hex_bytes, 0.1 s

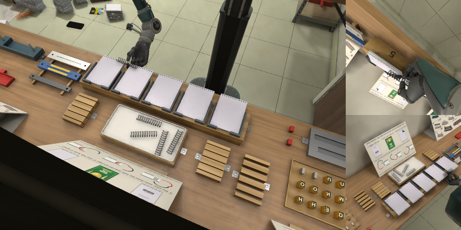R -191 743 677, -36 -35 -87, -13 94 -32, 2, tips 17 33 107, 19 57 109, 6 43 74, -10 40 66, -21 39 59. Base. Camera 817, 1 87 49, 100 -1 0

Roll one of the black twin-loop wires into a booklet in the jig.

800800800800800800FF28008008008008008008017FE7E480B7FF7E57FB7FD7F1800800800
